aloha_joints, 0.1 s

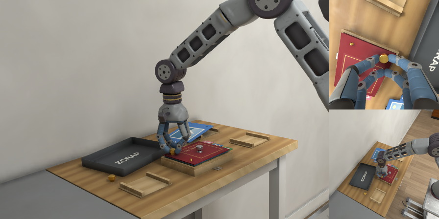R joints -14 29 99 0 52 -10, 839 141 58, 0 1 -100, 91 40 0, 15, tips 19 -15 146, 18 16 146, -18 6 143, -18 -5 143. Torso joints 374. Base. Camera -68 998 492, 72 -65 -24, -68 -73 -6
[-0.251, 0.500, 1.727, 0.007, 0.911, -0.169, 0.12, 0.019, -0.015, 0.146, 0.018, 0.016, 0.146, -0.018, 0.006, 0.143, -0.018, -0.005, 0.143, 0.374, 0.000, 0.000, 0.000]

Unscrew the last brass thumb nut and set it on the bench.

[-0.262, 0.514, 1.702, 0.001, 0.915, -0.708, 0.00, 0.018, 0.001, 0.139, 0.018, -0.008, 0.136, -0.018, -0.005, 0.138, -0.018, 0.006, 0.137, 0.374, 0.000, 0.000, 0.000]
